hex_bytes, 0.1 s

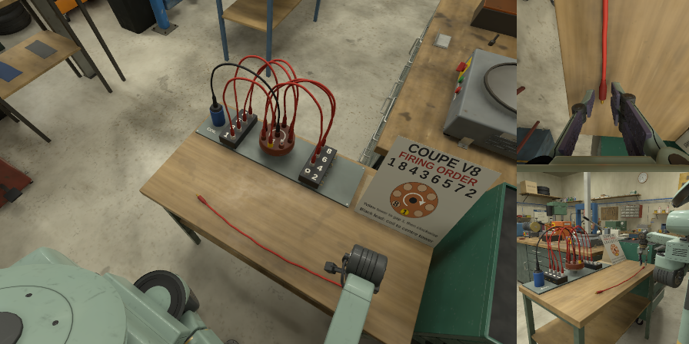R 266 802 77, 19 98 -9, 41 1 91, 27. Base. Camera 851, -1 86 51, 100 1 0

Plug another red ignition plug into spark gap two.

8187F487980D7F3822C69800800800
